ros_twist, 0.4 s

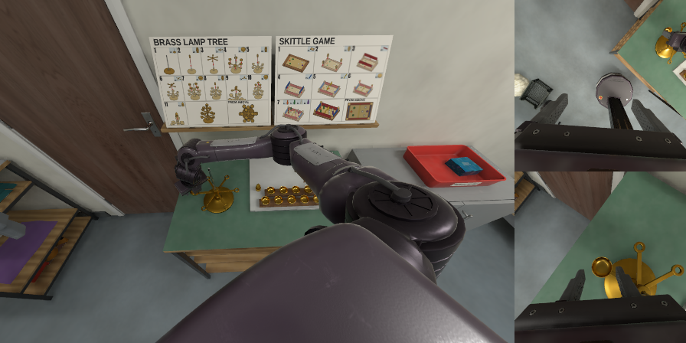R 618 -94 130, 40 2 -92, 6 -100 0, 52. L 416 233 502, 0 0 -100, 0 -100 0, 110. Base. Head -39 50. Camera 117 -48 752, 50 -40 -77, -62 -78 0

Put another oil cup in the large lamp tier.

right_twist: {linear: {x: -0.210, y: -0.015, z: 0.051}, angular: {x: -0.07, y: 0.19, z: -0.37}}
right_gripper: {position: 0.052}
left_twist: {linear: {x: 0.000, y: 0.000, z: 0.000}, angular: {x: 0.00, y: 0.00, z: 0.00}}
left_gripper: {position: 0.110}
cmd_vel: {linear: {x: 0.000, y: 0.000}, angular: {z: 0.000}}
head: {pan: 0.00, tilt: 0.00}
